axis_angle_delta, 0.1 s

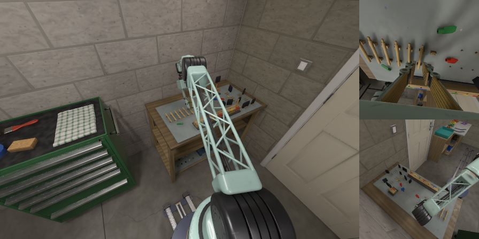R 875 -382 82, -50 0 -87, 1 -100 0, 26. Base. Camera 52 171 860, 63 -34 -70, -48 -88 0

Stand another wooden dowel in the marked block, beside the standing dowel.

position: 0.0 -0.1 -0.3; rotation: -0.78 -0.60 0.17 0.4
base: 0.0 0.0 0.0
